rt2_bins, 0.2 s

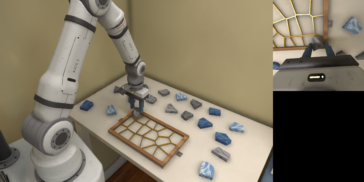R 481 112 64, 0 0 -100, -21 98 0, 43. Camera -22 -525 729, 51 64 -57, 77 -64 -3

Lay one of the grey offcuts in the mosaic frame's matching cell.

0 138 89 127 128 128 93 177
